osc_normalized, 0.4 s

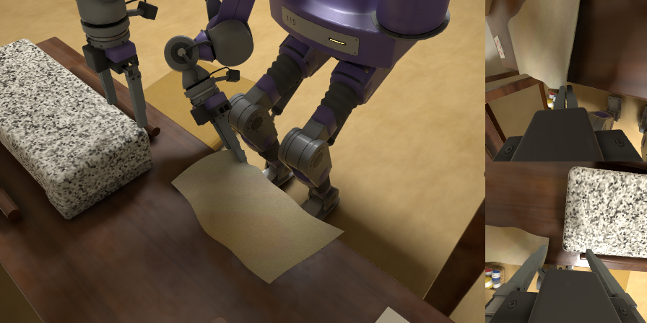R 533 -9 173, 0 0 -100, 0 -100 0, 80. L 360 98 8, 0 67 -74, 0 -74 -67, 2. Camera 823 565 657, -50 -49 -71, -70 71 0

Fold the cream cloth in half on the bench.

[-0.023, 0.031, -0.018, 0.054, -0.015, -0.021, -1.00, -0.001, 0.041, 0.110, -0.047, -0.004, -0.003, 0.98]
